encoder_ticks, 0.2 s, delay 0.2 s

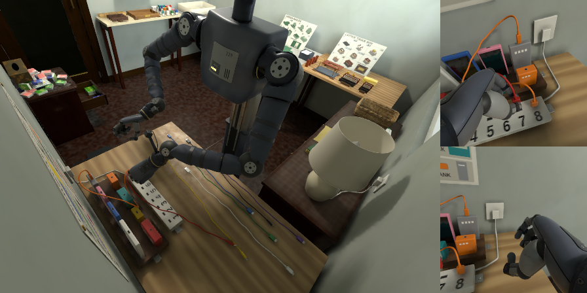R joints 13 55 -65 116 -39 -62 137, 468 -224 142, 58 31 -75, 75 -56 35, 18, tips 16 24 107, 17 70 107, 6 44 74, -10 40 66, -21 39 59. L joints 32 16 -68 87 5 -50 85, 519 -62 89, 4 -46 -89, -100 -4 -2, 0, tips 15 -36 125, 16 -55 126, 7 -45 63, -10 -43 56, -22 -42 51. Torso joints 886. Base. Camera 708 497 856, -56 -42 -72, -69 71 12
2191,2673,1307,3373,1605,1339,3604,18,16,24,107,17,70,107,6,44,74,-10,40,66,-21,39,59,2416,2235,1274,3042,2107,1477,3012,0,15,-36,125,16,-55,126,7,-45,63,-10,-43,56,-22,-42,51,886,0,0,2048

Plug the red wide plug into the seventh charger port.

2191,2672,1307,3373,1605,1338,3603,18,16,24,107,17,70,108,6,44,74,-10,40,66,-21,39,60,2401,2223,1271,3001,2079,1518,3012,0,16,-48,121,18,-43,121,7,-45,63,-10,-42,56,-22,-41,51,886,0,0,2048
